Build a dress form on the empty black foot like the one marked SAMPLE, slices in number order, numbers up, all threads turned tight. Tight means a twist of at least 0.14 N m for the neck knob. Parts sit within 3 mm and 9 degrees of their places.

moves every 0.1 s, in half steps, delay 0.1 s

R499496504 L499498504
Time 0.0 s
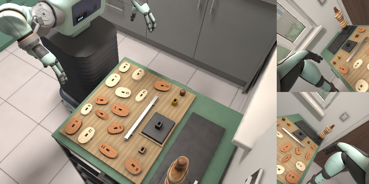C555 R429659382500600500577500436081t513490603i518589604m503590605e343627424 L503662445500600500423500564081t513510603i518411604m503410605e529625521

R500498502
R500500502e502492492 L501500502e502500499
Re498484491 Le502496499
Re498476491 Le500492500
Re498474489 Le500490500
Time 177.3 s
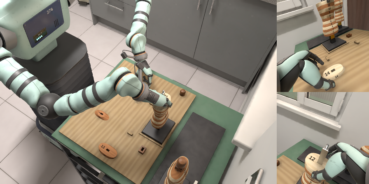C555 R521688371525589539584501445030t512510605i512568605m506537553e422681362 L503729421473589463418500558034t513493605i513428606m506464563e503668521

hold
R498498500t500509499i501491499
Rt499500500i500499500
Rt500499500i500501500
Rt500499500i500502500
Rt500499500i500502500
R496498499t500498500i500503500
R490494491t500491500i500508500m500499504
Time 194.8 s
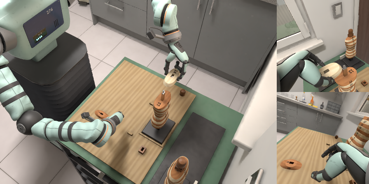C555 R472722371473589536579500561031t513509604i513569605m506537562e399700357 L530666383476589462417500555021t513485605i513440605m506462553e506635486

R457528545501464502500
R460526540500468502500
R470520530500478502500
R481512520500486502500
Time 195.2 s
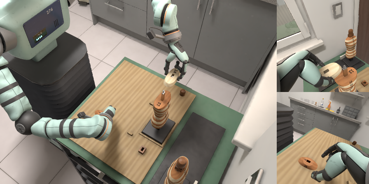C555 R463728379464589528561500579031t513509604i513569605m506537562e396704358 L530666383476589462417501555021t514485605i512440605m506462553e506635486

R489504512500492500500
hold
hold
hold
hold
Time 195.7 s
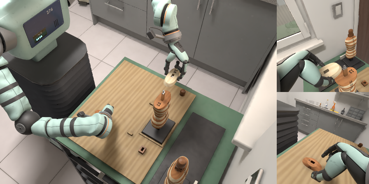C555 R461730381463589526557500582031t513509604i513569605m506537562e395705359 L530666383476589462417501555021t514485605i512440605m506462553e506635486

hold
R500496502 L495496503
hold
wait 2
R496504509 L493496494
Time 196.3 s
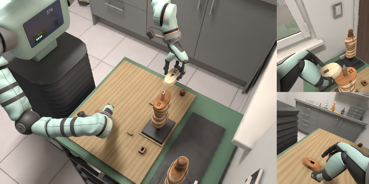C555 R461730381463589526557500582031t513509604i513569605m506537562e395705359 L530666384476589462417501555021t514485605i512440605m506462553e506634487

R492514517 L487496487
R488524524e496520526 L481496475500502500500t499492499
R487532528e495526532 L474498463
R489532522 L472498461498502500500
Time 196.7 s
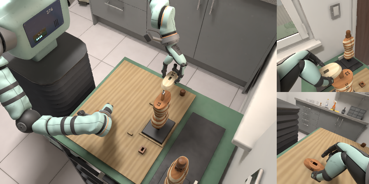C555 R459734385463589526557500582031t513509604i513569605m506537562e394707362 L527666379475589463417500556021t513485605i512440605m506462553e505634483

R492528515 L475500465498502500500
R496518507 L481504475
R499508504 L487512485
R500502502 L493518494
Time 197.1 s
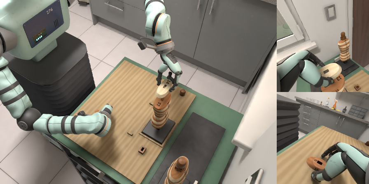C555 R458740388463589526557500582031t513509604i513569605m506537562e392711366 L522668372475589462418501557022t512485605i512440605m506462553e503635476

L496522501
R498498501 L497530503
L498538501
L498540501
